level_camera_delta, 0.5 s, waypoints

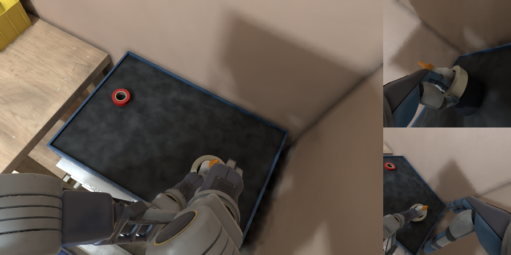R 68 456 92, 0 100 0, 48 0 88, 81, tips 13 -10 103, 18 89 104, 3 90 105, -11 90 102. L 87 776 179, 26 91 31, -64 40 -66, 14, tips 13 -25 105, 20 -51 105, 5 -51 106, -8 -36 46. Camera 850, 8 90 42, 100 -8 0

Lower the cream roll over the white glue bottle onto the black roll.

R500500500 L500506501500500500504t500503500i500497500m500497500r500500500
